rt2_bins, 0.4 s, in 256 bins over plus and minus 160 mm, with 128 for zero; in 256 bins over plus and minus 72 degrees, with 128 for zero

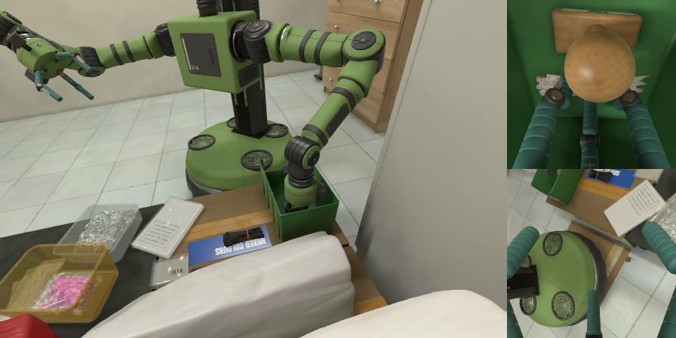R 493 -75 655, -13 76 -63, 99 14 -4, 102. L 326 467 287, 0 0 -100, -97 24 0, 36. Camera 740 648 834, -62 -48 -62, -55 83 -10

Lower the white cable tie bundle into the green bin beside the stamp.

0 128 128 128 128 128 128 0 128 128 127 128 128 128 129
